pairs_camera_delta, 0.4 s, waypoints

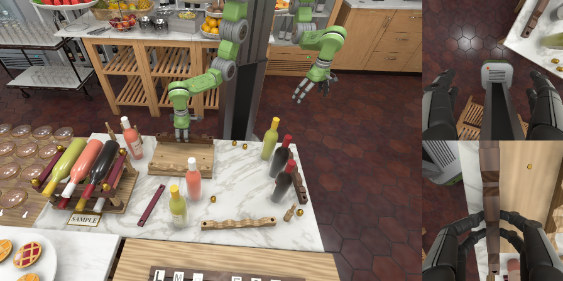R -128 -17 1023, 0 69 73, -8 72 -68, 17, tips 19 -17 145, 18 16 145, -18 17 145, -18 -17 145. L 454 -206 982, 0 69 73, -93 27 -26, 126, tips 18 74 147, 18 -74 147, -18 -74 147, -18 74 147. Base. Camera 809, 0 -69 -73

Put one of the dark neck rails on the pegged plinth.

R: position x=+1 y=+18 z=+20 rotation rx=-0.6 ry=+0.2 rz=-0.3 grip=-15 thumb thumb_x=+0 thumb_y=+28 thumb_z=-16 index index_x=+0 index_y=-40 index_z=-26 middle middle_x=+0 middle_y=-40 middle_z=-26 ring ring_x=+0 ring_y=+40 ring_z=-26 | L: position x=+0 y=+0 z=+0 rotation rx=-0.1 ry=+0.0 rz=+0.0 | base forward=+0 left=+0 turn_left=+0.0
